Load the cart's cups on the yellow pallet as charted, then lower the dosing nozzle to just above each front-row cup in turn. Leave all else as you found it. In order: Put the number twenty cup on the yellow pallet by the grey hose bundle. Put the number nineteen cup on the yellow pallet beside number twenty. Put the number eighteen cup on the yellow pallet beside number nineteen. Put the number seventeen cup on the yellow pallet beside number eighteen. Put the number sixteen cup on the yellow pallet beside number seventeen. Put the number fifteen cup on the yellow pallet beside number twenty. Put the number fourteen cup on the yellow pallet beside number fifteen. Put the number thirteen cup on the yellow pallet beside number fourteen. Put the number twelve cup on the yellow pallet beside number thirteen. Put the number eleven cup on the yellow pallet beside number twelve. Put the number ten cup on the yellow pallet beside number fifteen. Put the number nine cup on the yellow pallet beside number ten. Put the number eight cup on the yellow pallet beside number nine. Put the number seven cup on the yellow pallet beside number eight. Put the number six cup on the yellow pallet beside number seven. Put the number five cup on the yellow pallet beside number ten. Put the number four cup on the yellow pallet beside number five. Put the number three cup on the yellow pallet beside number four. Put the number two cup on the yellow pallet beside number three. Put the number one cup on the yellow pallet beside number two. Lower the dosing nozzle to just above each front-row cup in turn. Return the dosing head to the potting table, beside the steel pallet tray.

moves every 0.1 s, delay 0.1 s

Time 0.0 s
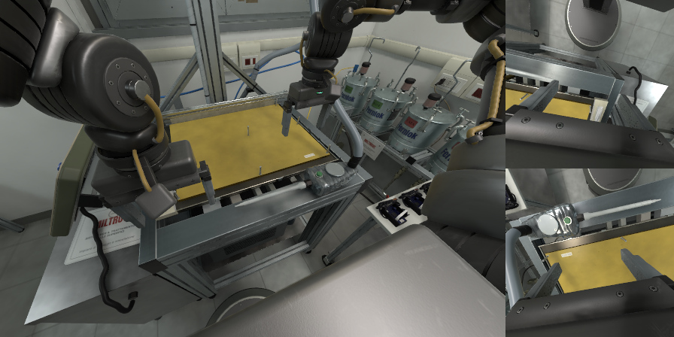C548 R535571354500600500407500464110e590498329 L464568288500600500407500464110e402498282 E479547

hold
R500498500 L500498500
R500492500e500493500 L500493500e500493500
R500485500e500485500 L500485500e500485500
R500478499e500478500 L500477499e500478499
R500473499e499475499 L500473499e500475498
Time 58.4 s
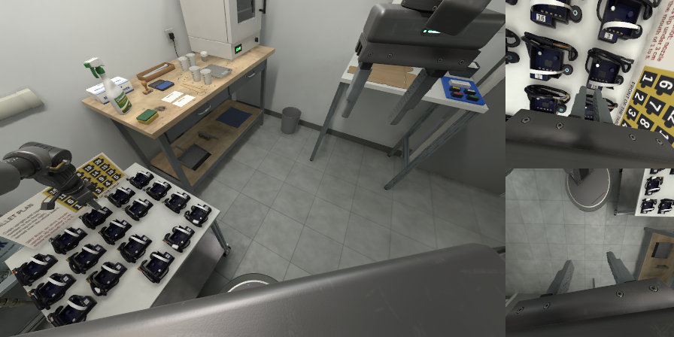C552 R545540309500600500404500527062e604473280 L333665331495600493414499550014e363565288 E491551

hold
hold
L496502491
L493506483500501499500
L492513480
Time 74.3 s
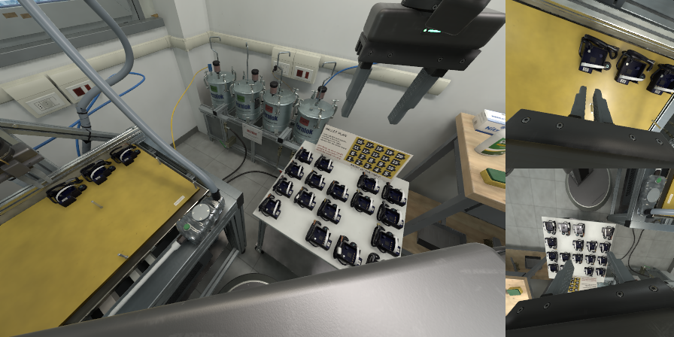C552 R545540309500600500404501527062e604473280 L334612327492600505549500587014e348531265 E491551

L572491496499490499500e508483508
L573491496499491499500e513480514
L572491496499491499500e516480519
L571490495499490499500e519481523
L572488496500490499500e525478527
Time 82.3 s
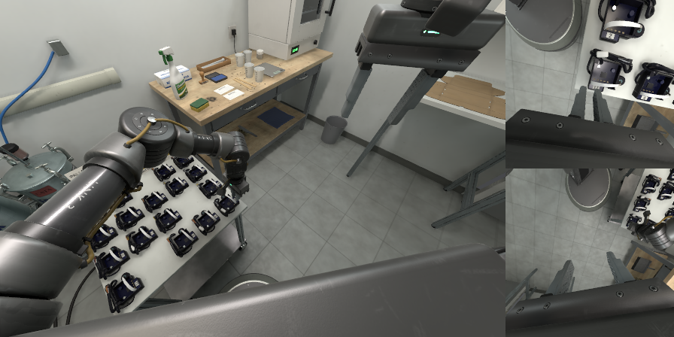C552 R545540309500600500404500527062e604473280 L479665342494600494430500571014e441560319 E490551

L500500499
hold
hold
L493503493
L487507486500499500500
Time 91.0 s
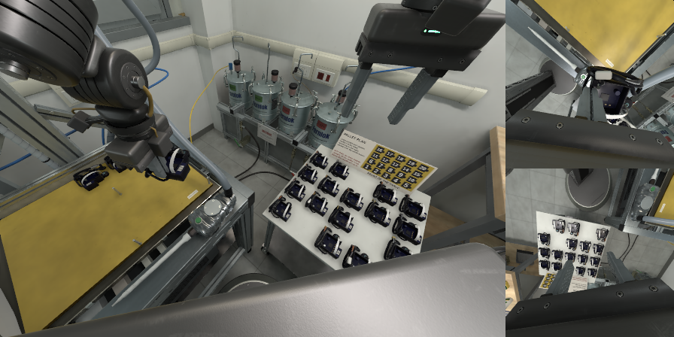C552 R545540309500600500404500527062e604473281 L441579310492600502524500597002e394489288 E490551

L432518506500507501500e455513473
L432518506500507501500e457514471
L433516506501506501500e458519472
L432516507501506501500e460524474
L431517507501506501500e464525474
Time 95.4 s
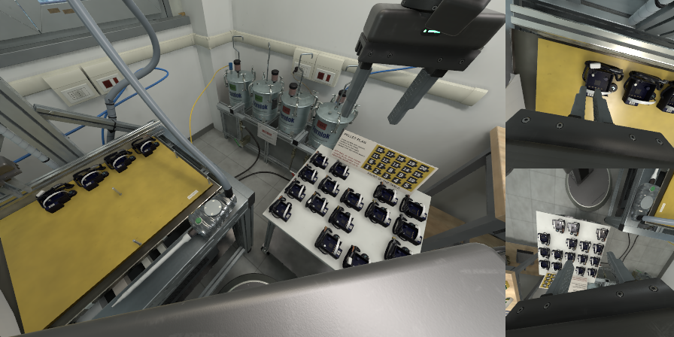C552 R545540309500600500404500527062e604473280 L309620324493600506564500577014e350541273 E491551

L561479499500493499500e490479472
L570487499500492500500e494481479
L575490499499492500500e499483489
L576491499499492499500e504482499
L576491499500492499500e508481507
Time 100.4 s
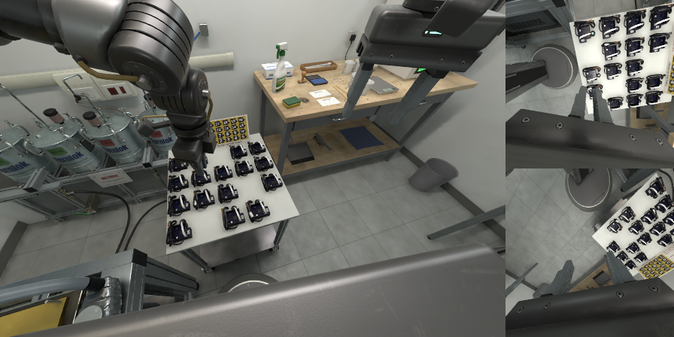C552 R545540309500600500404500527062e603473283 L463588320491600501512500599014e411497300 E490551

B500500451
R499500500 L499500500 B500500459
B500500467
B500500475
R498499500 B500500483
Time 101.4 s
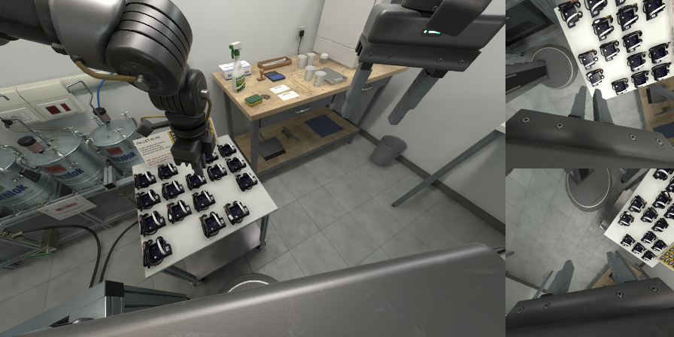C552 R545540309500600500404500527062e604473280 L463588320492600501512500599014e413497302 E491551

hold
L494507504500498500500
L485516510500495500500
L475528518500492500500
L468536523500490500500
L463542526500488500500
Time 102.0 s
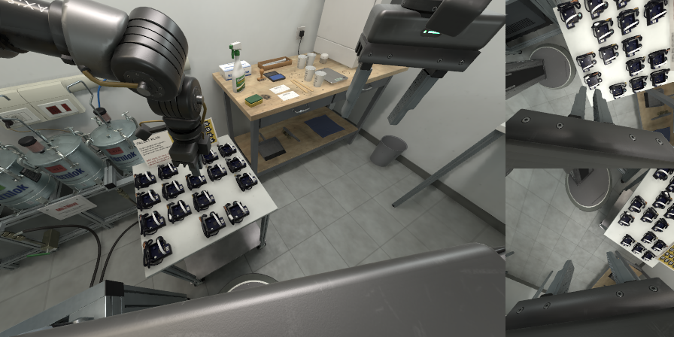C552 R545540309500600500404500527062e604473281 L458594324491600501506500600014e409502304 E490551

L460545528500487500500
L459546529500487500500e479533507
L459546529501487500500
L459546529501487500500
L459546529501486500500
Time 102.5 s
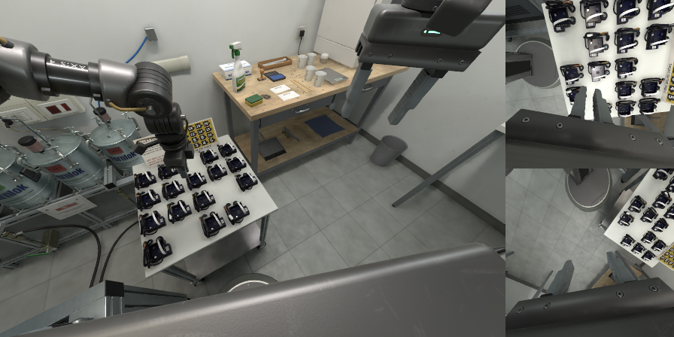C552 R545540309500600500404500527062e604473280 L439617338492600498484501599014e399519309 E491551

L460547529500485501500
L462549528500484501500
L466552525501487500500
L469554522501491500500e498548505
L474555518501494500500
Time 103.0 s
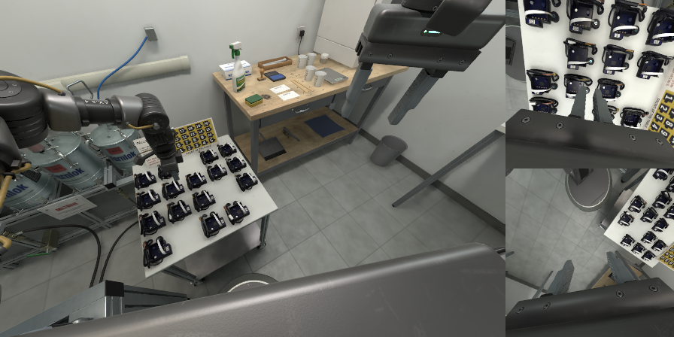C552 R545540309500600500404500527062e604473280 L419641351492600496460501592014e394539312 E491551

L480552515501495500500
L488541511
L493527507501498501500e507526500
L498513503e502516498
hold
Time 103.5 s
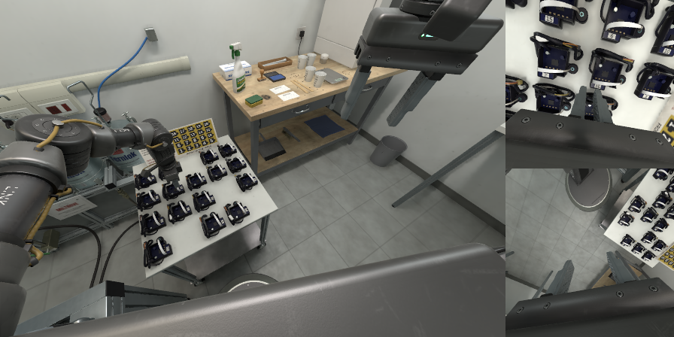C552 R545541309500600500404500527062e604473280 L410664358493600495453501588014e398560313 E491551

L500500501
hold
hold
L491503496
L483506492
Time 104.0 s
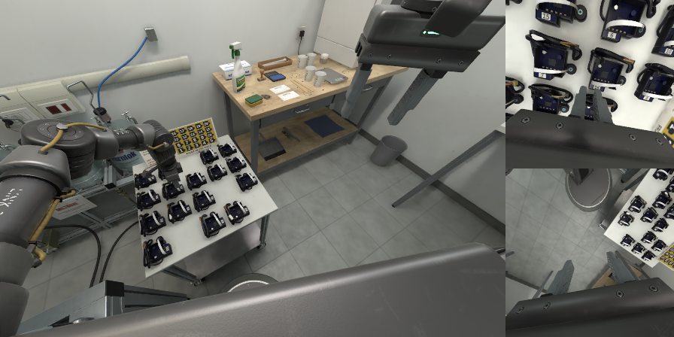C552 R545540309500600500404500527062e604473280 L410665358492600496453500588014e398562313 E491551

L480513491
L485520493
L492524497
L497525500
L500523500
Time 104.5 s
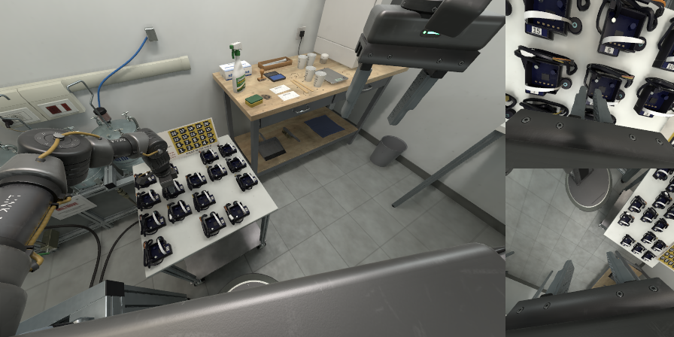C552 R545540309500600500404500527062e604473281 L403673356492600496453500588014e395567311 E491551

L501520500501500500486
L500512500
hold
hold
hold
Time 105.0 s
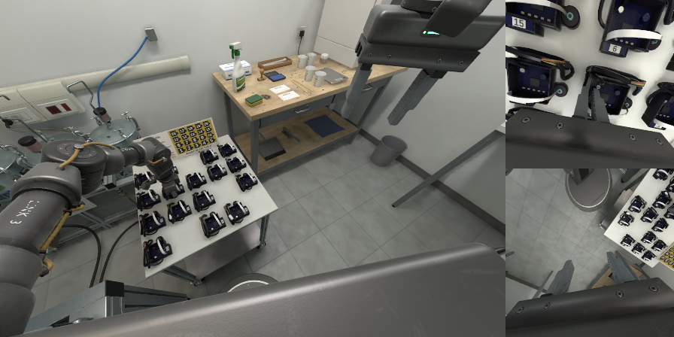C552 R545540309500600500404500527062e604473280 L403681355492600496453500588002e397573311 E491551

hold
hold
hold
L500488500
L500475500
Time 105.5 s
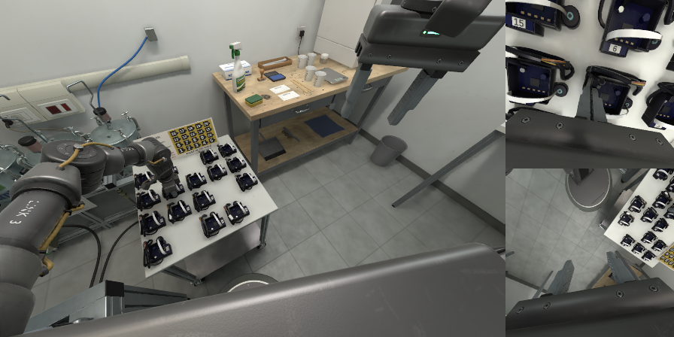C552 R545540309500600500404500527062e604473280 L403680355492600496453500588002e397573310 E491551

L500459500
L500447499e483457499
L499437500
L500433500
L503432498
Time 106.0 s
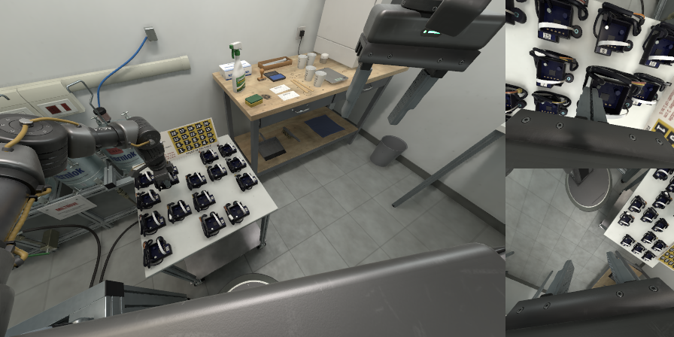C552 R545540309500600500404500527062e604473280 L402656356492600497453499588002e389556310 E491551

L507432496499501499500
L517437490499504500500e494456492
L528442484499508500500e500455493
L539451477499512500500e508454495
L546458473499515500500e512459496
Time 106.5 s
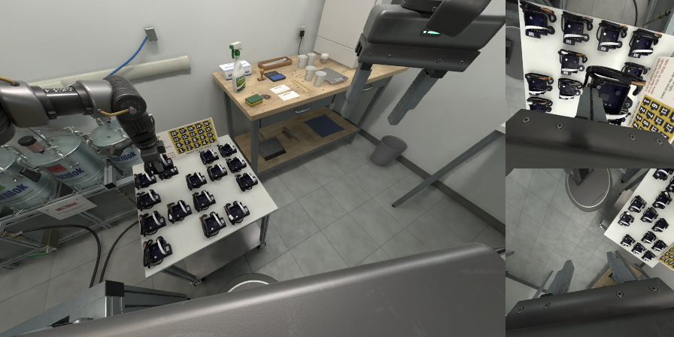C552 R545540309500600500404501527062e604473280 L411625351492600498460499591002e385534306 E491551

L551463470499516500500e517463498
L551464470499515500500e522462498
L552464470499515500500e526463498
L551465469499515500500e527467498
L552465469499515499500e529471498
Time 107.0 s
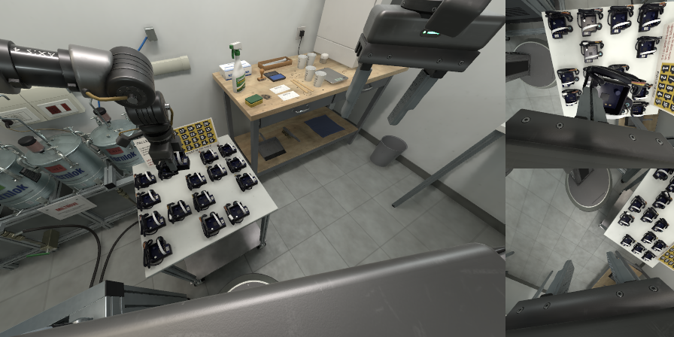C552 R545540309500600500404500527062e604473280 L435606336491600499485499599002e394514304 E491551

L551466470499515499500e530472497
L548468472499514500500
L544471475499513500500
L534478480499510500500
L523485486499507500500
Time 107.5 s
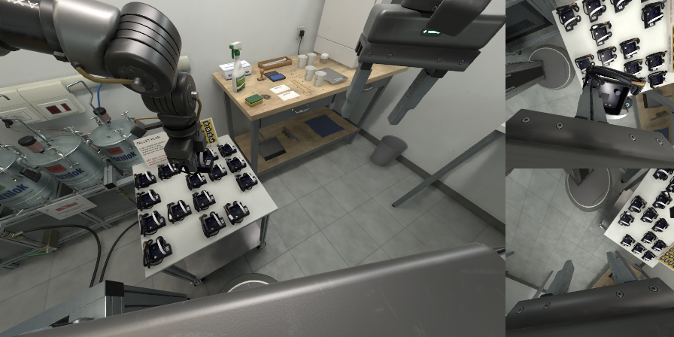C552 R545540309500600500404500527062e604473280 L458590323491600501509500600002e408500303 E491551

L511492493
hold
L500500500500500499500
hold
hold
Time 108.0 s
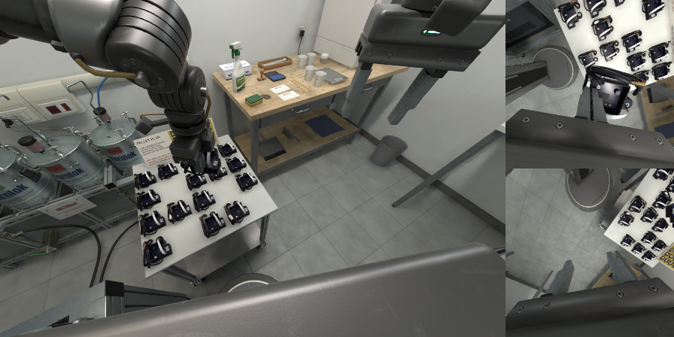C552 R545540309500600500404500527062e604473280 L463588320492600501513500599002e413498302 E491551

B500500501
B500500507
B500500516
B500500525
B500500533
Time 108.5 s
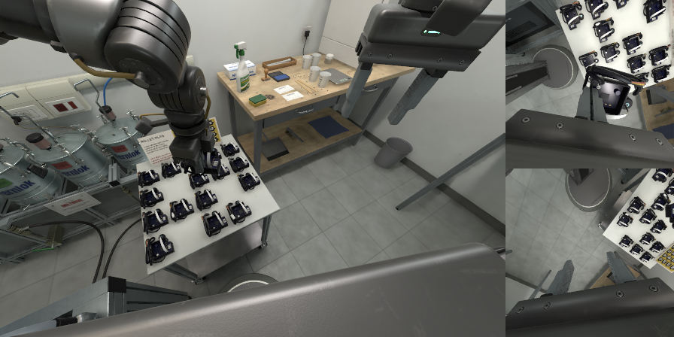C552 R545540309500600500404500527062e604473279 L462588320492600501513500599002e413498303 E490551

R498500500 B500500540
L499499499 B500500547
R499500500 B500500554
B500500560
L499500500 B500500566
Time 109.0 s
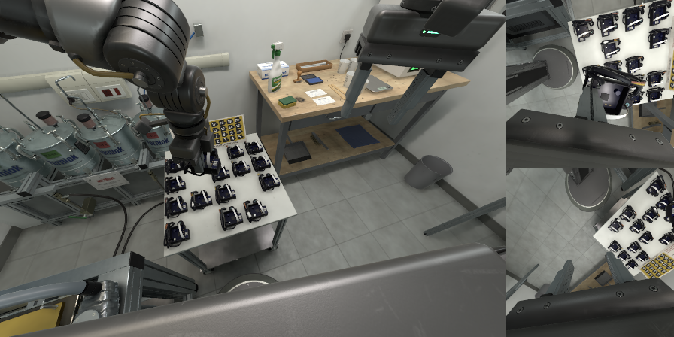C552 R545540309500600500404500527062e605473278 L462588320492600501513500599002e414498304 E490551

B500500570
B500500573
L499500499 B500500576
B500500579
R499499499 B500500581
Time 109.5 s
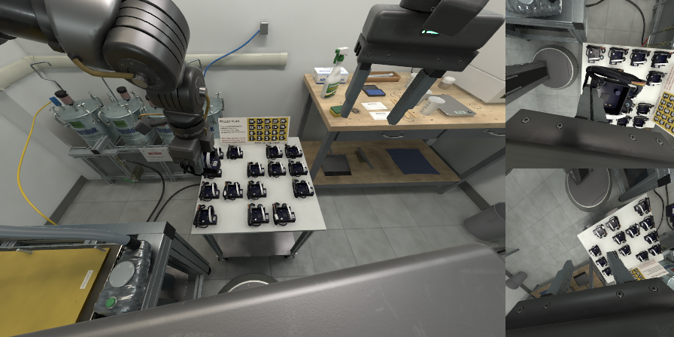C552 R545540309500600500404500527062e605473277 L462588320492600501513500599002e414498304 E491551

B500500582
B500500581
B500500580
B500500578
B500500575
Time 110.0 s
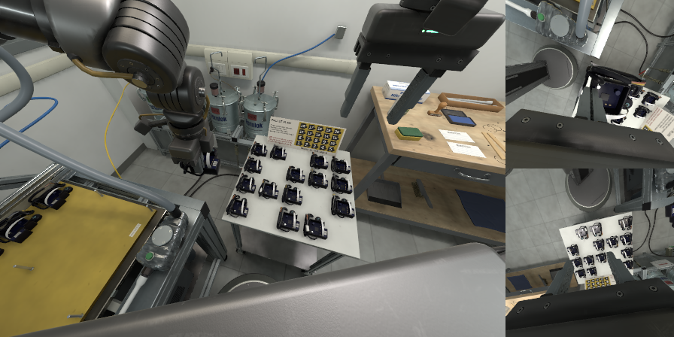C552 R545540309500600500404500527062e605473277 L462588320492600501513500599002e415498304 E491551

B500500571
B500500567
B500500560
R501500500 B500500555
L501499500 B500500548
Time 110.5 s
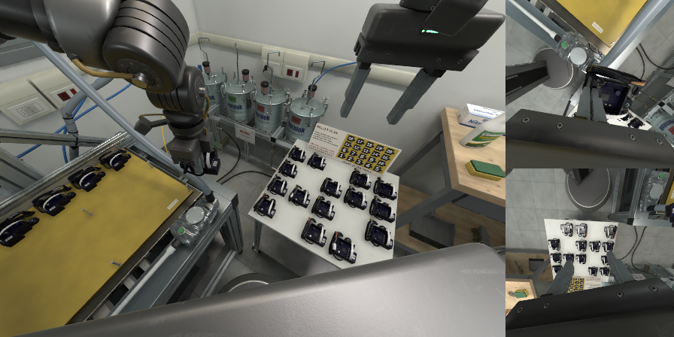C552 R545540309500600500404501527062e605473278 L462588320492600501513500599002e414498304 E491551

B500500541
R501500499 B500500534
R501500499 B500500526
B500500517
R502500499 L502500500 B500500509
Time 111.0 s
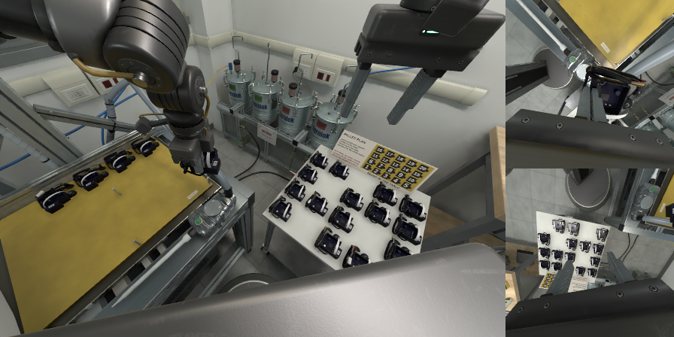C552 R545540309500600500404501527062e604473280 L462588320492600501513500599002e413498302 E491551

hold
hold
hold
hold
hold
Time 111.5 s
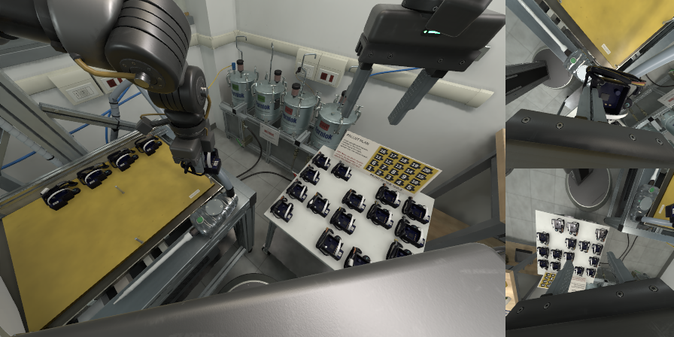C552 R545540309500600500404500527062e604473280 L463588320492600501513500599002e412498302 E490551

L496493492500504500500e497488491
L491485483500509500500e492478481
L479482476501513500500e478476474
L464485475500514500500
L447495482500511500500
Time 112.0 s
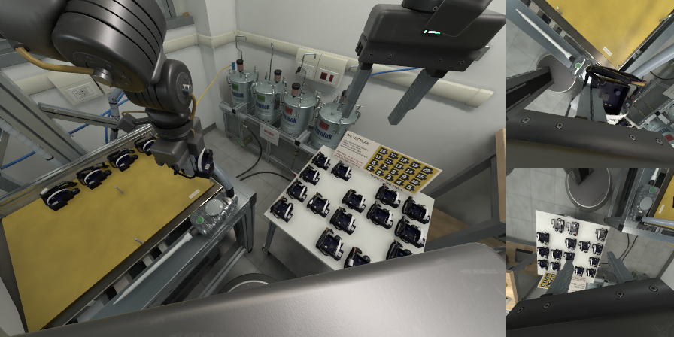C552 R545540309500600500404500527062e603473280 L457583313492600503526500597002e408491296 E491551

L436506491500508500500
L431513496500506500500e442515475
L431514497499505501500e444517472
L432513496500505501500e447520469
L432514496500505501500e449521466
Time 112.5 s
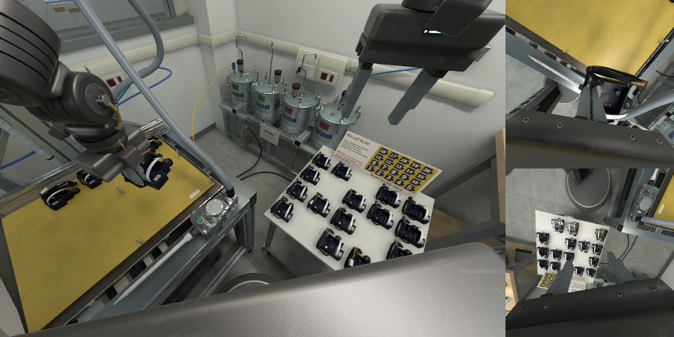C552 R545540309500600500404500527062e604473280 L425586309493600503538500592002e381495283 E491551

L431514496501504501500e456516461
L431514497501504501500e461516460
L430513498501505501500e463522460
L431513498500505501500e466526462
L431514497500504501500e470528464
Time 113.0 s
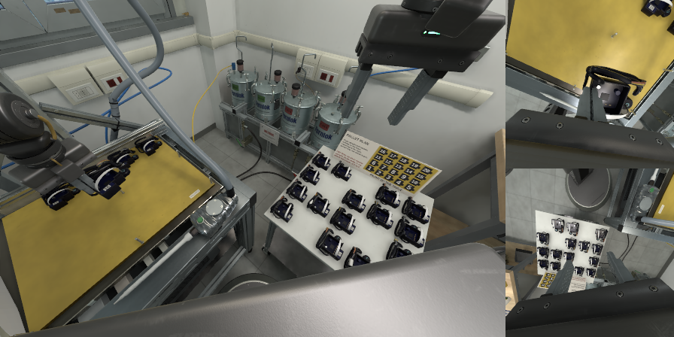C552 R545540309500600500404500527062e604473280 L391594308493600504546500589002e358506264 E491551

L431514497500504501500e474527466
L430513497501504501500e479526469
L430513497501505501500e484523473
L429513497501505501500e487523478
L430513497500504502500e490520484
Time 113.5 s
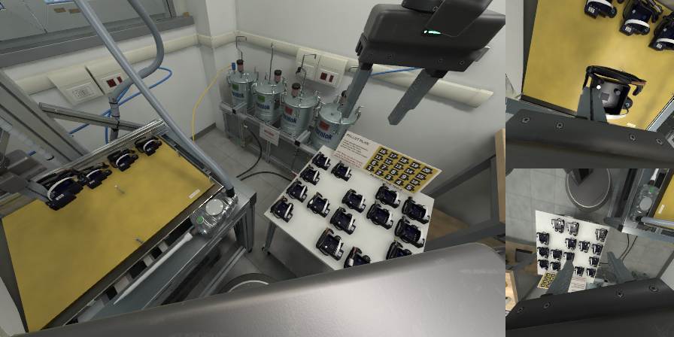C552 R545540309500600500404500527062e604473280 L356601306494600504553499585002e345519248 E491551

L430514497500504502500
L430514498500504501500
L430513498501505501500
L430512498501505502500
L429512498501504502500e501515521
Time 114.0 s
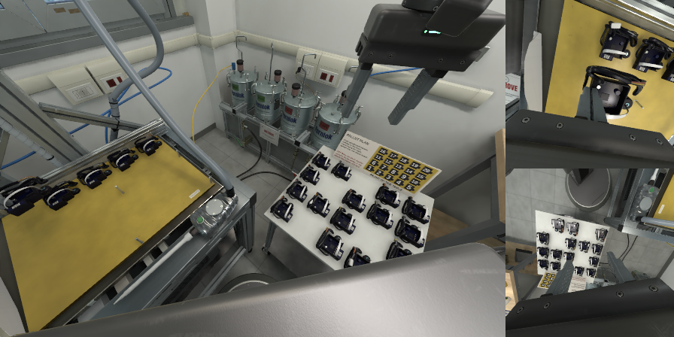C552 R545540309500600500404500527062e604473280 L322608305495600505560499580002e342528244 E491551

L430513498500504502500e505518533
L437520497500504501500e509524544
L446525499501504501500e515529552
L462537501501503502500e515542546
L478548503e511547530
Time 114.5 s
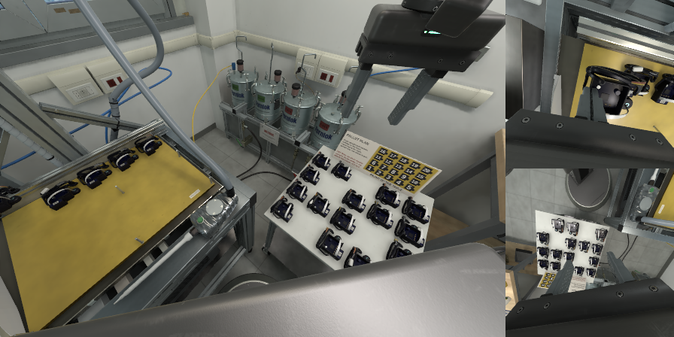C552 R545540309500600500404500527062e604473280 L291619303495600506565499576002e345538262 E491551

L490553502e506543515
L496547501e504535507
L499534502e503524503
L501522502e503517502
L501510503e501508502
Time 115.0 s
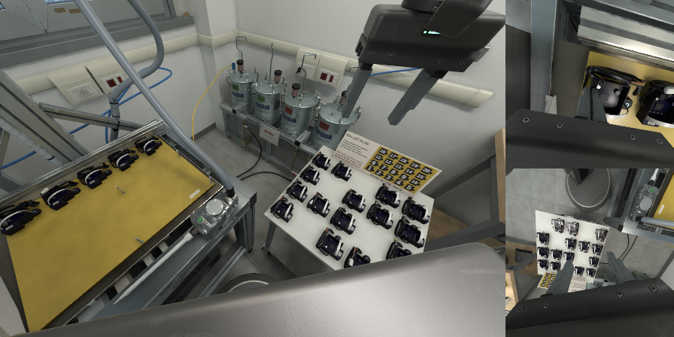C552 R545540309500600500404500527062e604473281 L287641303494600506566500575002e349557271 E491551

Le501503500
hold
hold
L499501500
hold
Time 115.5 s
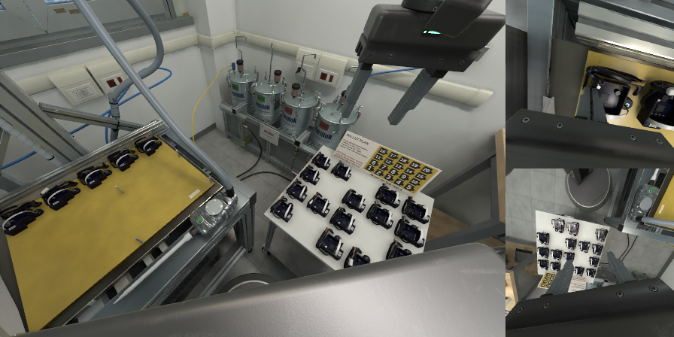C552 R545540309500600500404500527062e604473281 L287642304493600506566500575002e349559271 E491551

hold
hold
L500500500
hold
hold
hold
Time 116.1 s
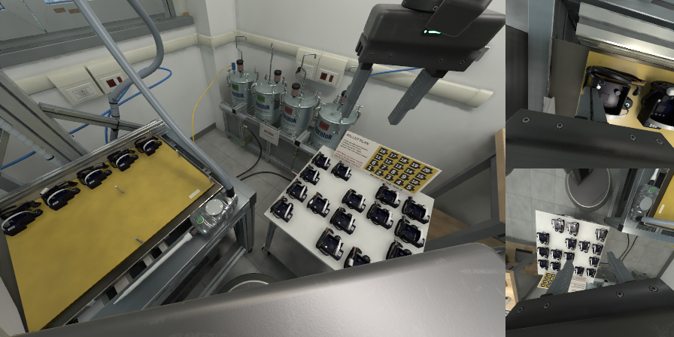C552 R545540309500600500404500527062e604473280 L287642303493600506566500575002e349558270 E491551

hold
L500500500500500500514
L500500500500500500512
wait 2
L500495501
L501487502
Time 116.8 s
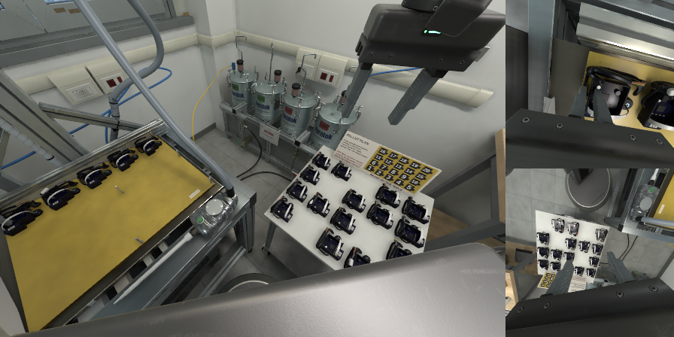C552 R545540309500600500404500527062e604473280 L287642303493600506566500575014e349558270 E491551

L501471502
L501454501
L507446500500499500500
L519449501
L534461502499498499500
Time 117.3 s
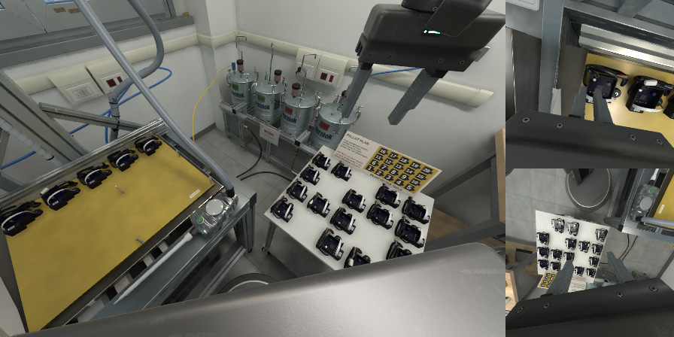C552 R545540309500600500404501527062e604473280 L288626304493600506566500575014e348547269 E491551

L546475504499498499500
L554485505499497499500
L562488506500496500500
L567490507500496500500e495493475
L570491507500496499500e499489488
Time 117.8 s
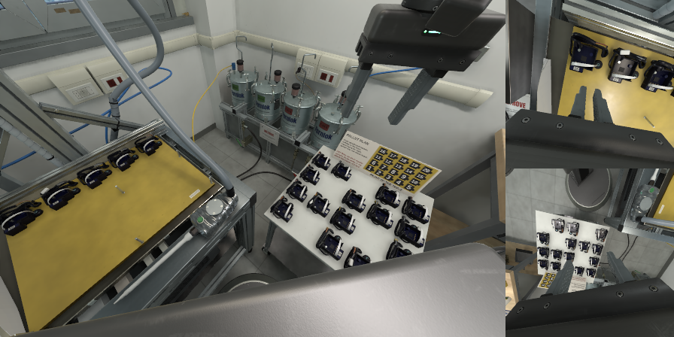C552 R545540309500600500404501527062e604473281 L311613306493600505562500578014e341537249 E491551

L572491507500496499500e501489496
L572491506500496499500e503489505
L571491507500496499500e506482511
L571491507500496498500e510478520
L572492506499495498500e514474526
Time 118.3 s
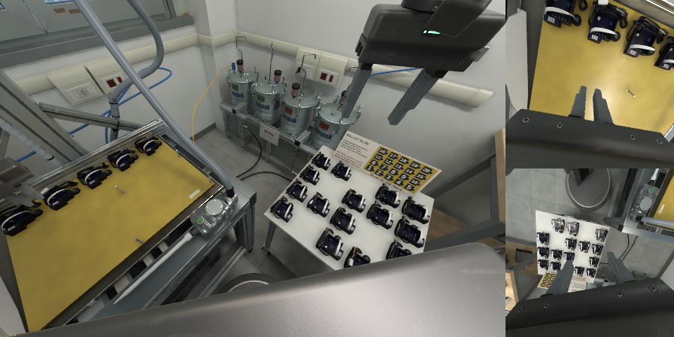C552 R545540309500600500404500527062e604473281 L345608309492599506557500582014e342530247 E490551

L573492506499495499500e518471531
L573491506499496499500e521473535
L571491506499496499500e524476538
L572491506499496498500e529478542
L571491507500496498500e534479543
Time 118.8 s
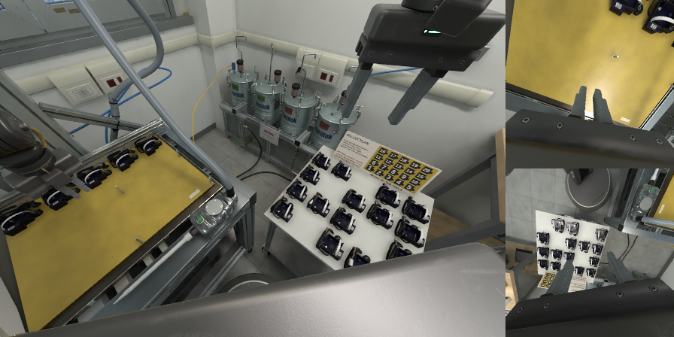C552 R545540309500600500404500527062e604473280 L380603312491600505550500586014e351517263 E490551

L571490507500496499500e539479544
L572489507500496499500e545479544
L572489507499496499500e549480542
L572488507499496499500e553482539
L571488507499496499500e555483535
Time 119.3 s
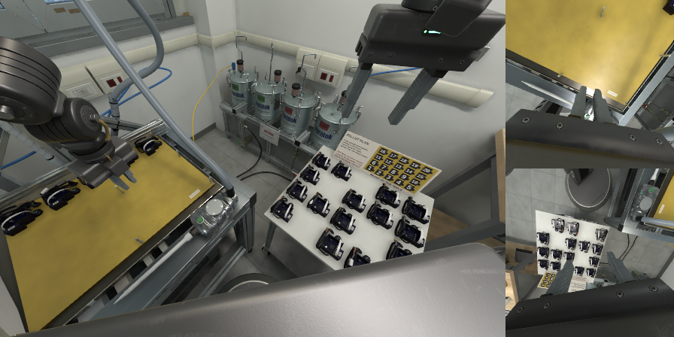C552 R545540309501600500404501527062e604473280 L415597316491600505544500590014e372506284 E491551

L571487507499496499500e559485532
L569487507500496499500e558487527
L566488507500496499500e556490521
L559490506500496499500e551492516
L544492505
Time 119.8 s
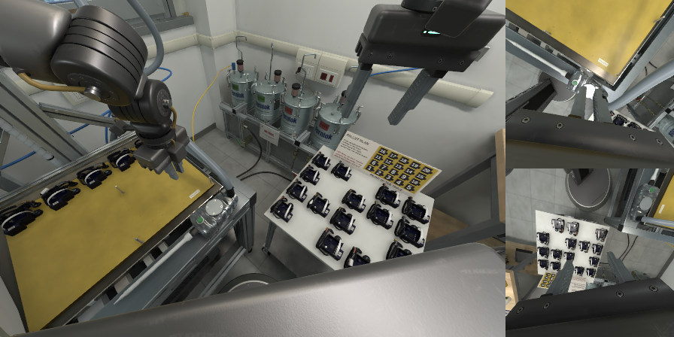C552 R545540309500600500404500527062e604473280 L449591319492600504538500593014e401498299 E491551

L529494503
L513497501500499499500
L504499500
hold
hold
